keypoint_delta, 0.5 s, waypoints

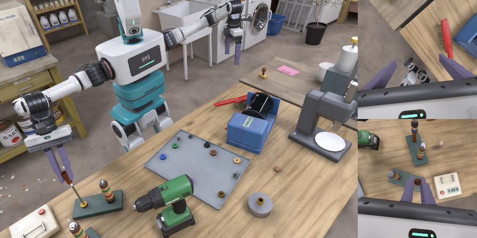R -432 624 489, 16 91 -39, -93 0 -37, 17. L 239 602 1230, 0 100 0, 20 0 -98, 128. Base. Camera 832, -6 64 77, 100 9 0

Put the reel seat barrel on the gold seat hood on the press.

R500582500496499499505499502 L500500500 B500500500
